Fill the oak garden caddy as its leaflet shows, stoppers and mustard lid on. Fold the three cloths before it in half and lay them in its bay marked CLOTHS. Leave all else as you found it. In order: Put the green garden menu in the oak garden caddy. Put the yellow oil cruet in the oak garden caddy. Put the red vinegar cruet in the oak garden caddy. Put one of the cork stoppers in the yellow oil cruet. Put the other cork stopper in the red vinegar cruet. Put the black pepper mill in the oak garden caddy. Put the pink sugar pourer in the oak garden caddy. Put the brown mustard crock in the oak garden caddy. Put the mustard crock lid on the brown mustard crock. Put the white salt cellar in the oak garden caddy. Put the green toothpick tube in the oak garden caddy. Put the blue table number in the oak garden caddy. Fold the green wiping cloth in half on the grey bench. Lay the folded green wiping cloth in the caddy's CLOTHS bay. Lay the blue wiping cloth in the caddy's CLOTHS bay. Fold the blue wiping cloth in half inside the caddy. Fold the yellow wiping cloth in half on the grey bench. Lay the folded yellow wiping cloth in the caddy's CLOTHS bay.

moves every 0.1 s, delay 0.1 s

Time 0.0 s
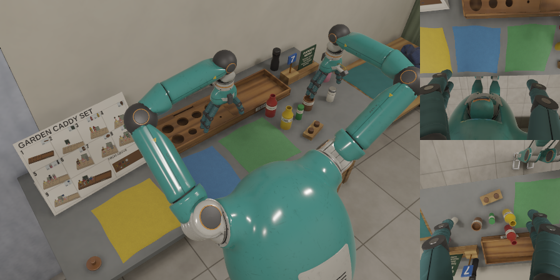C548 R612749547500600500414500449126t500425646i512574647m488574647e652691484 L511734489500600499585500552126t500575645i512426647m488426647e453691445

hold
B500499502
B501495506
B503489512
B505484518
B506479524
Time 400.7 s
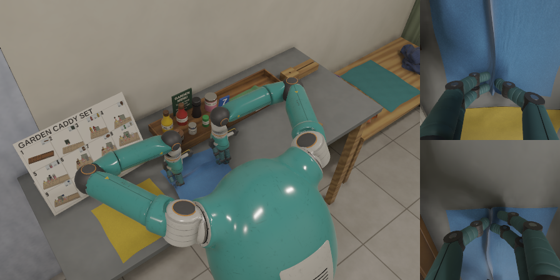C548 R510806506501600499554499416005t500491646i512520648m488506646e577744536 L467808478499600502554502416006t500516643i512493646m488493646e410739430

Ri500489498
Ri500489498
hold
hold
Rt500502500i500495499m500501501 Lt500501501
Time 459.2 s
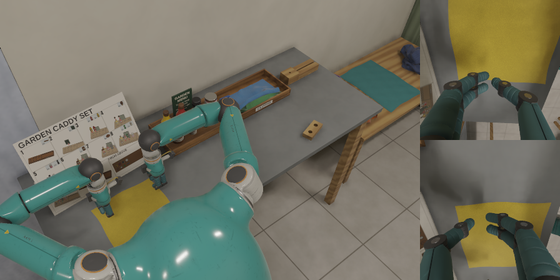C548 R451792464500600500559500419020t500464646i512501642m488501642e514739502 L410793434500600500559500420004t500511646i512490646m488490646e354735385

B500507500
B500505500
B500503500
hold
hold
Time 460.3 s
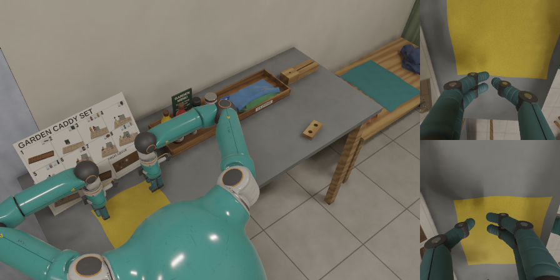C548 R449792462500600500559500419020t500468646i512505644m488505644e512739501 L408793432500600500559500420004t500511646i512490646m488490646e352735383

Rt500509502i500513505m500513505
Rt500511500i500514504m500514504
Rt500513499i500514503m500514503
Rt500513498i500514503m500514503
Rt500511498i500514502m500514502
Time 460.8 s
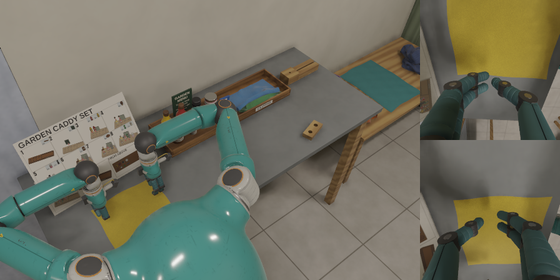C548 R449792462500600500559500419023t500484647i512525650m488524650e512739501 L408793432500600500559500420004t500511646i512490646m488490646e352735383

Ri500514502m500514502
Ri500515501m500515501
Ri500515500m500515500
Ri500515499m500515499
Ri500515499m500515499 Lt500509499i500502500m500502500
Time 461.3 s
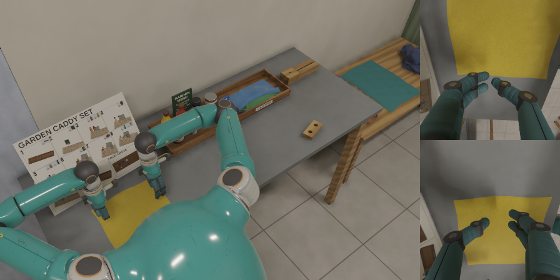C548 R449792462500600500559500419038t500491645i512546651m488546651e512739501 L408793432500600500559500420004t500511646i512490646m488490646e352735383

Ri500515498m500515498 Lt500510500
Ri500515497m500515497 Lt500517503
Ri500513497m500513497 Lt500517503
Ri500510498m500510498 Lt500518502
Ri500507499m500507499 Lt500518501
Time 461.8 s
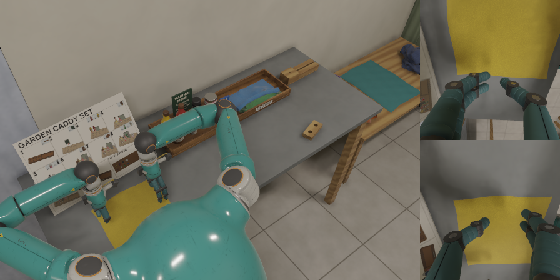C548 R449792462500600500559500419058t500491645i512566648m488566648e512739501 L408793432500600500559500420023t500532648i512492646m488492646e352735383

Ri500506499m500506499 Lt500518500
Ri500505499m500506499 Lt500518499
Rm500504499 Lt500515498
Ri500502499 Lt500511499
Lt500507499
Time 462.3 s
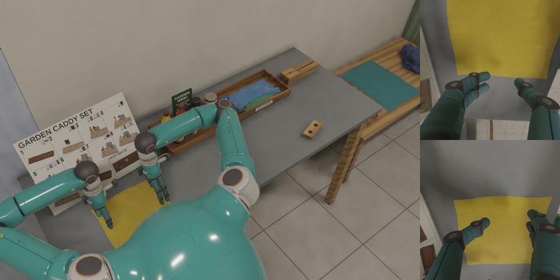C548 R449792462500600500559500419065t500491645i512573647m488574647e512739501 L408793432500600500559500420047t500556647i512492646m488492646e352735383

Lt500505500
Lt500505500
Lt500504500
R500501500 L500501500t500505500
R500502500 L501502500t500505499
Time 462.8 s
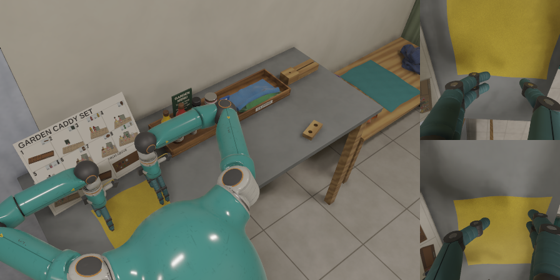C548 R449792462500600500559500419065t500491645i512574646m488574647e513739501 L408793432500600500559500420055t500564647i512492646m488492646e352735383

R501504500 L501504500t500505499
R501505500 L501506499t500505499
R502507500 L502508499
R502509499501500500500 L503509499501500501500t500504499
R502511500501500501500 L503511499t500504499
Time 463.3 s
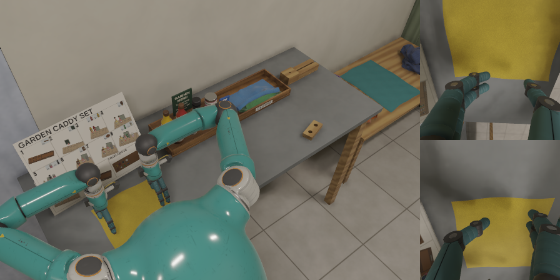C548 R450795462500600500559500419065t500491645i512574646m488574647e513741501 L409796432500600500559500419061t500571646i512492646m488492646e352737384

R502512500 L503512499t500504499
R503513500 L503513499501500500500t500504499
R502513500501500500500 L503513499t500504499
R502513500 L503512499
R502512499 L503512499501500501500t500501500
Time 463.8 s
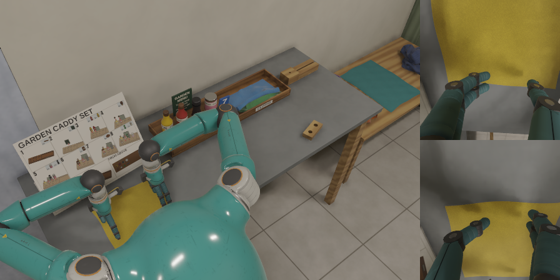C548 R451802462499600502559502420065t500491645i512574646m488574647e514745501 L411803431499600501559501420067t500577644i512492646m488492646e352741384

R502511499500500501500 L502512499
R501510500 L501511500
R500508500 L500509500
R500506500 L500507500
R500505500 L500504500
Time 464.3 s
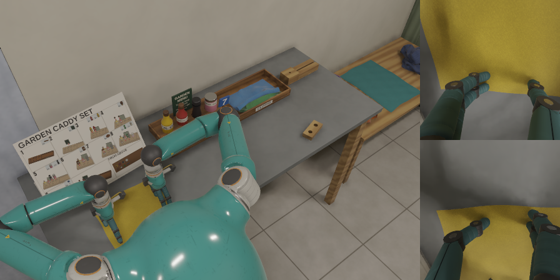C548 R451807462498600502559502420065t500491645i512574646m488574647e515747501 L411808431498600502559503420068t500577644i512492646m488492646e353744385

L500504500
R500504500
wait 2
Ri500498500m500500499
Ri500492503m500494502
Ri500486505m500487504
Ri500486505m500486505
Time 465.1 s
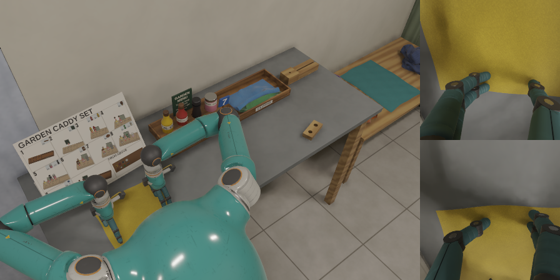C548 R451807462499600501559502420064t500492645i512574646m488573647e515748501 L411808431499600502559502419067t500577644i512493646m488492646e353744385

Ri500486504m500487504
Ri500488503
hold
Ri500489503m500490502
Ri500488503
Rm500490502
Rm500489502
hold
Rm500489502
Rm500489502
R499504502501500500500m500489502
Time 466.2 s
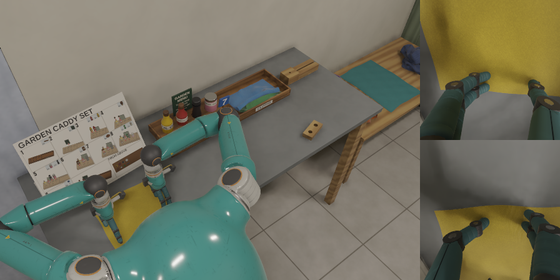C548 R451807462499600500559501420059t500490646i512567648m488565648e515748501 L411808431499600502559502420068t500577644i512493646m488492646e353744385

Ri500489502m500489502
Rm500489502
Ri500490502
Ri500489502m500489502
Ri500500499m500500499
Ri500488502m500486502
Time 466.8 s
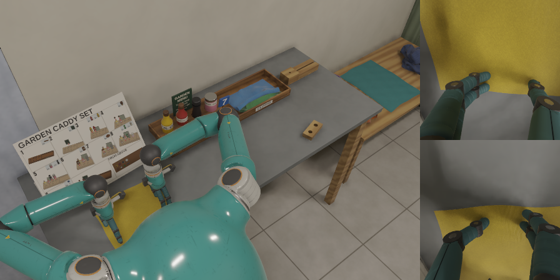C548 R451807462500600500559500420056t500490646i512564648m488562649e515748501 L411808431499600502559502420068t500577644i512493646m488492646e353744385

Ri500485503m500485502
Ri500485502m500485502
Ri500485502m500485502
Ri500485502m500485502
Ri500485502
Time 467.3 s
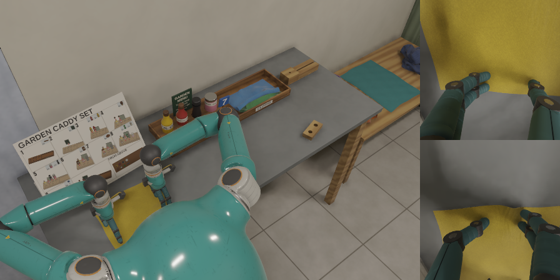C548 R451806461500600499559499420051t500490646i512560649m488558649e515748501 L411808431499600502559502420068t500577644i512493646m488492646e353744385

Rm500485502
Ri500485502
hold
hold
R498505503502500501500i500485502
R498505503501500501500
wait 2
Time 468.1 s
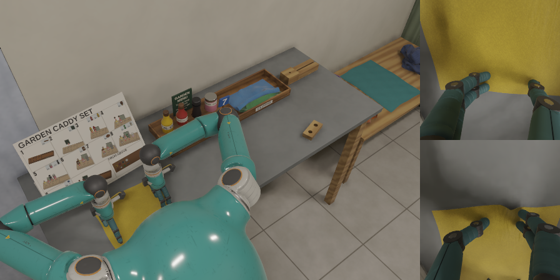C548 R451807462501600498560498420049t500491645i512558649m488556649e515748501 L411808431499600502559502420068t500577644i512493646m488492646e353744385

Ri500500499m500499499
Ri500487501m500488501
R499504503
Rm500486501
Ri500485501
hold
Rm500487500
Ri500486501
Ri500486501m500488500
